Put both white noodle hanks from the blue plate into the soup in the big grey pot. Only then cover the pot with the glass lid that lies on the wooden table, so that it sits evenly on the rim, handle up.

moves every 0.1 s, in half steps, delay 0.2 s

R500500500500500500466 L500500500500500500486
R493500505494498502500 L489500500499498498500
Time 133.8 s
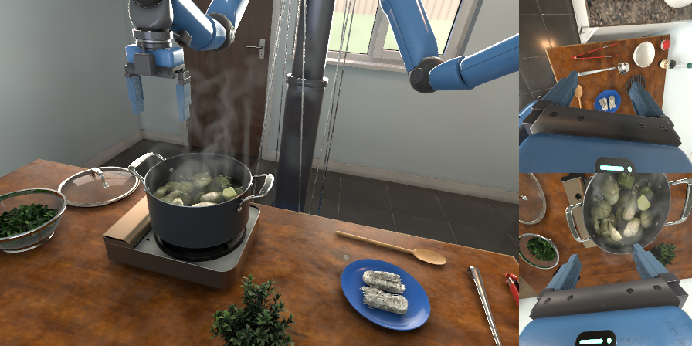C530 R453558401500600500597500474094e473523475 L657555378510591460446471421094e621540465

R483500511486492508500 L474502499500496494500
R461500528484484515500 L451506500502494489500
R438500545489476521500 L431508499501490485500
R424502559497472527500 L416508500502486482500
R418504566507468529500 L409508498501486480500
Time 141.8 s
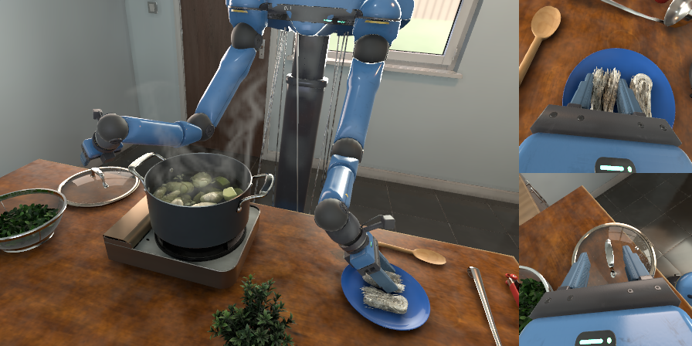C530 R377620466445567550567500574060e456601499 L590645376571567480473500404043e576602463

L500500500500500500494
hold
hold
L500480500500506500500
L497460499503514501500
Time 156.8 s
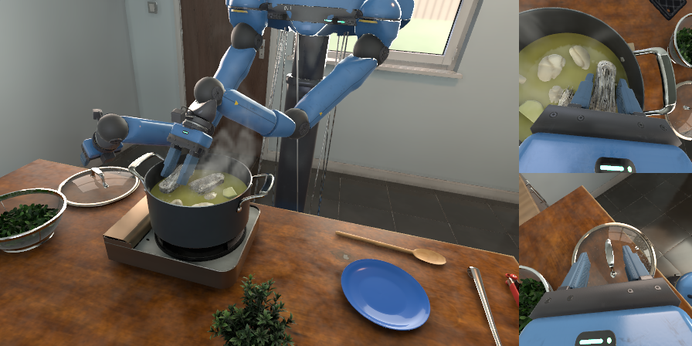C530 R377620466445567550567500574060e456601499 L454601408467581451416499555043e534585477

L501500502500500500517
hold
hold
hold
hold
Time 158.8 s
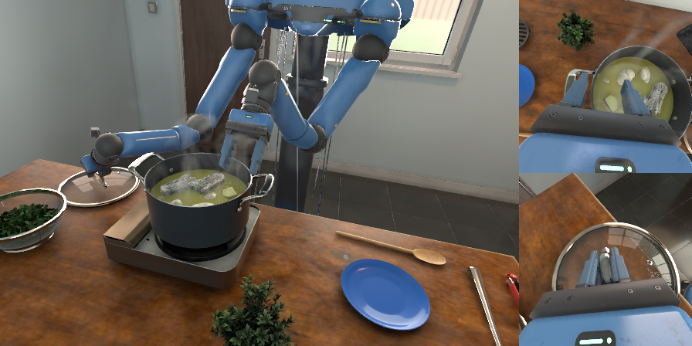C530 R367639477445567549566500575022e454605506 L493585395478574437406501534060e549595473

L601494468494482502500
L599494468494482500500
L597494469494482500500
L592494471494484500500
L576494475494486502500
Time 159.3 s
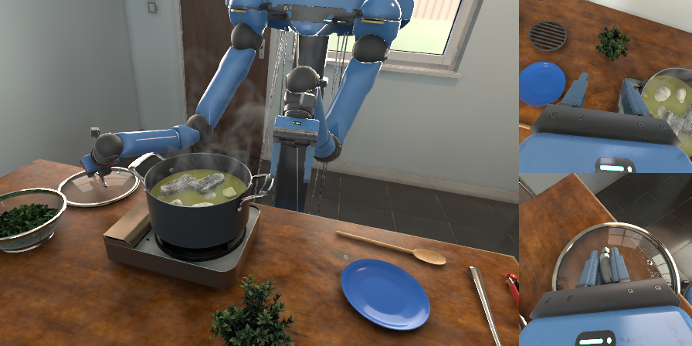C530 R367639477445567549566500575022e454605506 L524583386489570429401501516060e561601471

L556496483496490501500
L532498490497494499500
L514498497
hold
hold
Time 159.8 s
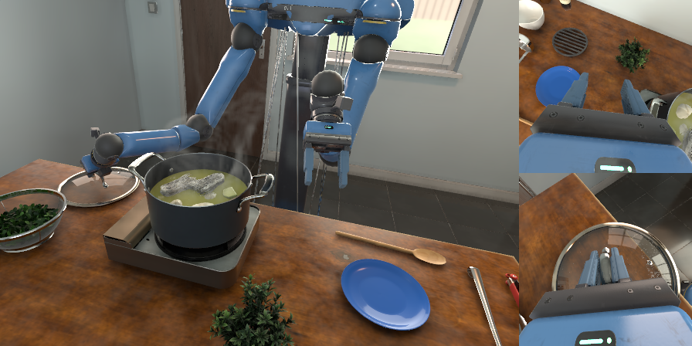C530 R367639477445567549566500575022e454605506 L540582381495567426400501507060e568604469

hold
hold
hold
hold
R500496500
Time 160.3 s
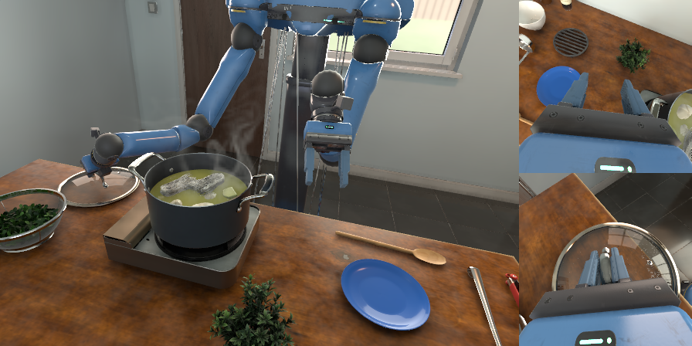C530 R367639477445567549566500575022e454605506 L540582381496567426400501507060e568604469

hold
hold
R500478500500494500500
R501454497500488500500
R501426497500480500500
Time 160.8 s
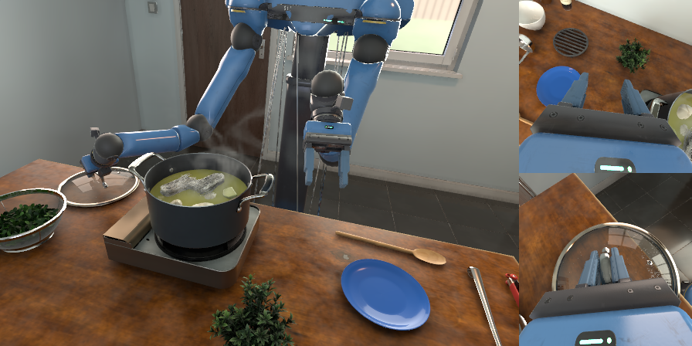C530 R367639477444567549566500576022e454605506 L540582381496567426400501507060e568604469

R504406494501474502500
R513396489501472502500
R520396479500470500500
R532404471500470500500
R544410464498470501500
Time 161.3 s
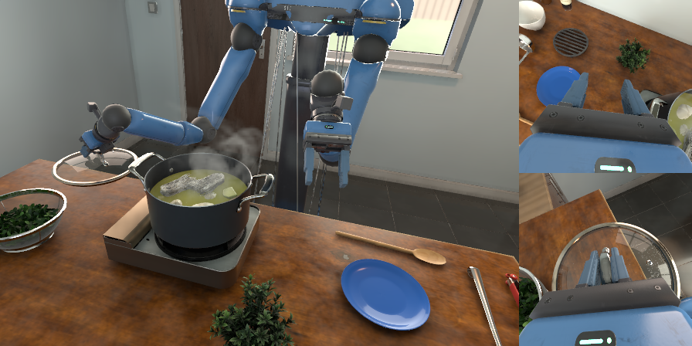C530 R368616475434567535546500589022e457607509 L540582381496567426400501507060e568604469

R554418458500470500500
R561424453500470500500
R564426450500470500500
R565428447500470500500
R567432446500470500500
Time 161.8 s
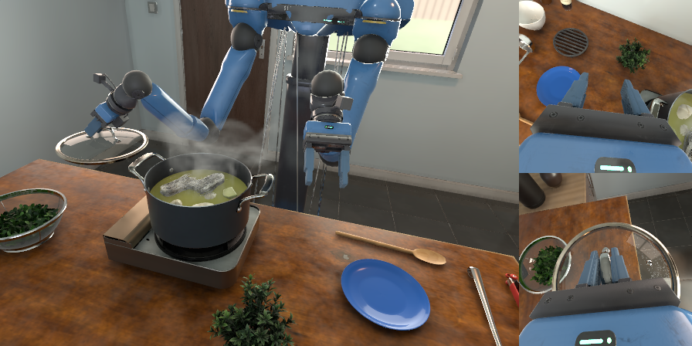C530 R380596465428567516521500598022e460607505 L540582381496567426400501507060e568604469

R571438445498470501500
R576446441498468501500
R581456437500468500500
R582466434500468500500
R586474433498468501500
